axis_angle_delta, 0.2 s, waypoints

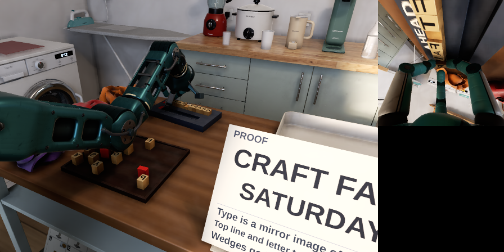R 759 100 49, 36 49 -79, -79 61 2, 19, tips 0 -20 152, 18 10 152, -11 7 150. Base. Camera 1 -355 406, 79 39 -47, 45 -89 2

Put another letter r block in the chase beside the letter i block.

position: -0.1 0.1 -0.1; rotation: 0.14 0.99 0.00 2.9; gripper: 0.5; thumb: 0.0 0.3 -0.1; index: -0.5 -0.3 -0.2; middle: 0.0 0.0 0.0
base: 0.0 0.0 0.0
